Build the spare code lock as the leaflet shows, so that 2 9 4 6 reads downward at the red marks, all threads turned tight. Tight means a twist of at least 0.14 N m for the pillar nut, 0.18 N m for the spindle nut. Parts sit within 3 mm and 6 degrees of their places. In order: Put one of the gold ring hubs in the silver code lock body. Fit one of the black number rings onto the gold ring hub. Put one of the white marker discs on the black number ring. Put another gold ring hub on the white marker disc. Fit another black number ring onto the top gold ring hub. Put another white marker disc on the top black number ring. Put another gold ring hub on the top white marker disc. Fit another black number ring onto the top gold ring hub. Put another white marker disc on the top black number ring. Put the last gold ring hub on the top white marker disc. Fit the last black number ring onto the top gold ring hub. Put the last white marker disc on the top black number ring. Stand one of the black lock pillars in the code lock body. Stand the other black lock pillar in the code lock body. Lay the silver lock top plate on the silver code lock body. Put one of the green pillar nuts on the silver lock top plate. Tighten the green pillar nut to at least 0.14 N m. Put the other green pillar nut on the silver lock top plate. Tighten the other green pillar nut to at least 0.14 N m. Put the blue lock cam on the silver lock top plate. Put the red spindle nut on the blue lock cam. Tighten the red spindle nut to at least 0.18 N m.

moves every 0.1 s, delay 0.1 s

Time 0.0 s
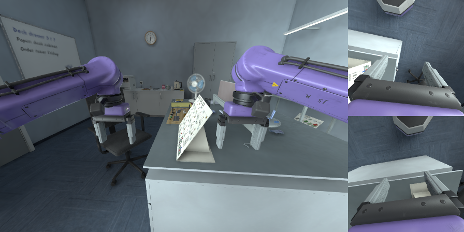C520 R548553326500600500400500506094e592528261 L452557340500600500400500506094e411530273 E503520

hold
R500499500 L500499500
R500495500e500495500 L500495500e500495500
R500490500e500489500 L500489500e500489500
R500483500e501483500 L500483500e499483500
R500479499e501479500 L500479499e499479500
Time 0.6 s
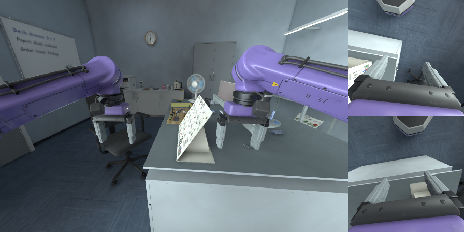C520 R548553326500600500400500506094e592528261 L452557340500600500400500506094e411530272 E503520

R500474500e499476500 L500474500e501476500
R500470500e496473499 L500470500e504473499
R500469500e496473499 L500469500e504473499
R500472499e498474499 L500472499e502474499
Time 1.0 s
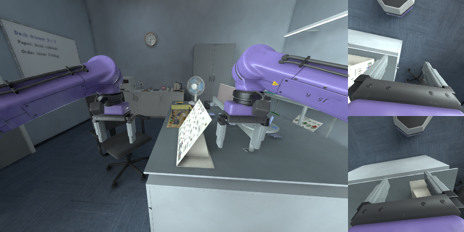C520 R548552326500600500400500506094e591528261 L452556340500600500400500506094e411530272 E503520

R500475500e500476500 L500475500e500476500
R500477500e501476500 L500478500e499476500
R500477500e501476500 L500477500e499476500
R500475500e500475500 L500476500e500476500
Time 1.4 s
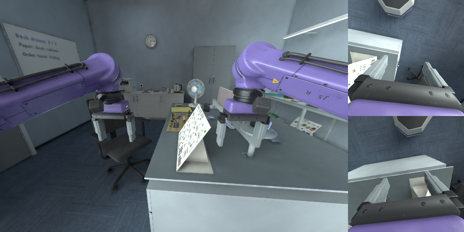C520 R548551326500600500400500506094e591528261 L452555340500600500400500506094e412530272 E503520

R500475500e500476500 L500475500e500476500
R500475500e500476500 L500475500e500476500
R500477500e501476500 L500477500e500476500
R500476500e500476500 L500476500e500476500
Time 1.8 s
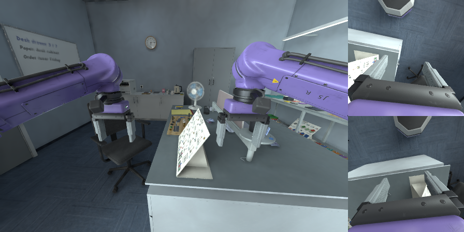C520 R548551326500600500400500506094e591528261 L452555340500600500400500506094e412530272 E503520

R500476500e500476500 L500477500e500476500
R500475500e500476500 L500475500e500476500
R500476500e500476500 L500475500e500476500
R500477500e501476500 L500477500e499476500
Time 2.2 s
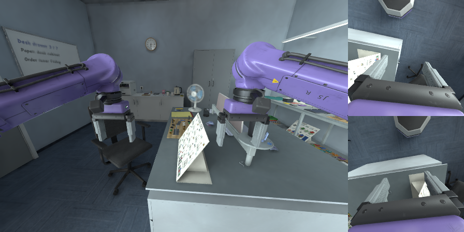C520 R548551326500600500400500506094e591528261 L452555340500600500400500506094e412530272 E503520

R500477500e501476500 L500477499e499476500
R500476500e500476500 L500476499e500476500
R500476500e500476500 L500475500e501476500
R500476499e500476500 L500476500e501476500
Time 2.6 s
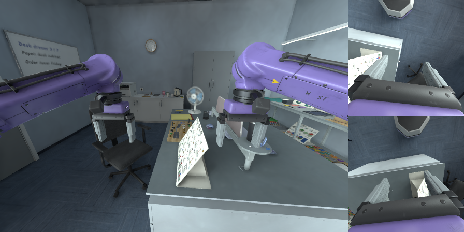C520 R548551326500600500400500506094e591528261 L452555340500600500400500506094e412530272 E503520

R500477499e501476500 L500477500e499476500
R500478500e502476500 L500478500e498477500
R500480500e503477501 L500480500e497477501
R500485500e504482501 L500485500e497482501
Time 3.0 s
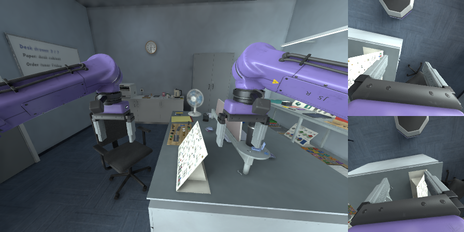C520 R548552326500600500400500506094e591528261 L452555340500600500400500506094e412530272 E503520

R500490500e503488500 L500491500e498488500
L500496500e499495500
hold
R500500500
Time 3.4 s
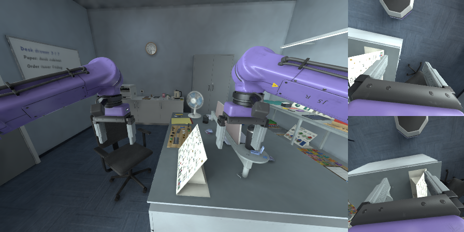C520 R548553326500600500400500506094e592528261 L452557340500600500400500506094e411531273 E503520

hold
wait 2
B500500501
B502500505
B505500513
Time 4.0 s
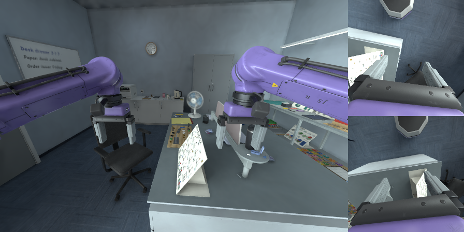C520 R548553326500600500400500506094e592528261 L452557340500600500400500506094e411531273 E503520

B508500522
B511500530
R498500501 B514500537
L499500500 B517501544
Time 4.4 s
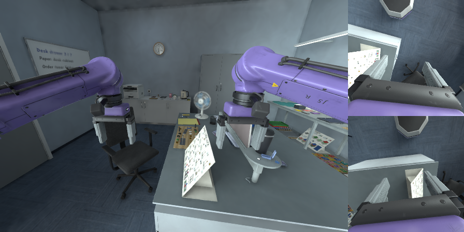C520 R548553326500600500400500506094e592528259 L452557340500600500400500506094e411530273 E503520

L499500500 B519501552
L498500500 B522501557
B524501562
R499500501 B526502569
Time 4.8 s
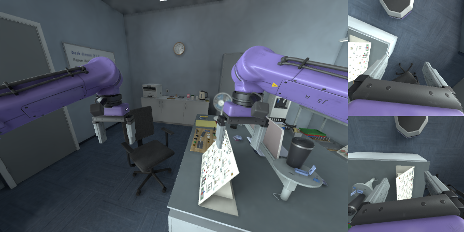C520 R548553326500600500400500506094e593528258 L452557340500600500400500506094e412531273 E503520

R499500501 B528502574
B530502577
B531502580
B532503584
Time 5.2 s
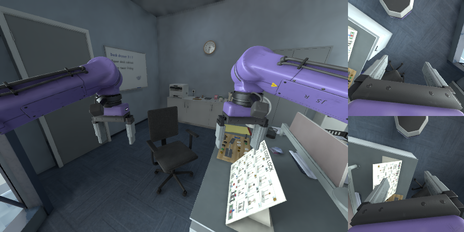C520 R548553326500600500400500506094e593528257 L452557340500600500400500506094e412531273 E503520

L499500499 B532503586
B533503586
B533503586
B533503586
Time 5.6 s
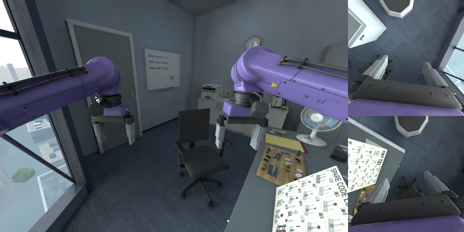C520 R548553326500600500400500506094e593528257 L452557340500600500400500506094e412531273 E503520

B533503585
B532503583
B531503581
B530503578
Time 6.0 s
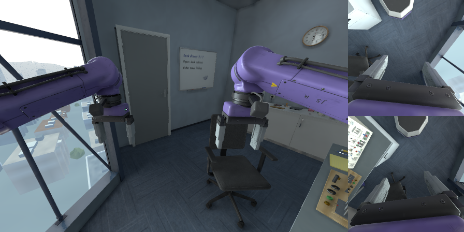C520 R548553326500600500400500506094e593528257 L452557340500600500400500506094e412530273 E503520

R499499499 B529502574
B527502569
B525502565
B523502561
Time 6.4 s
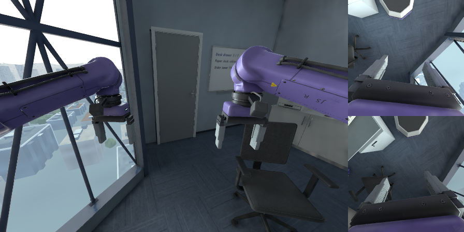C520 R548553326500600500400500506094e591528261 L452557340500600500400500506094e410530272 E503520

L500499499 B520502554
B518502547
R501499498 L501499499 B515501539
B512501532
